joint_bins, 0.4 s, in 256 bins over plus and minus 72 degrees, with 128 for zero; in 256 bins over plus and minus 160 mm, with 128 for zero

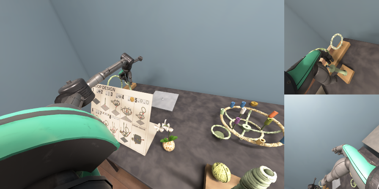R joints 35 63 19 121 -73 51 -99, 471 -223 535, 12 99 4, 99 -12 -5, 96, tips 15 -12 123, 21 106 124, 4 106 125, -13 107 122, -28 104 102. L joints 70 75 -51 66 45 -82 71, 507 694 163, 0 0 -100, -14 -99 0, 48, tips 15 -15 124, 23 -78 125, 6 -78 126, -10 -40 66, -21 -39 60. Torso joints 180. Base. Head 48 28. Camera 152 68 521, 48 66 -57, 73 -67 -15

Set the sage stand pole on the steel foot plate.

128 128 128 128 128 128 128 255 128 128 128 128 128 128 128 128 128 128 128 128 128 128 128 127 128 128 128 128 129 129 122 128 126 128 128 130 128 128 131 129 128 128 128 128 128 128 128 128 128 128 128 128
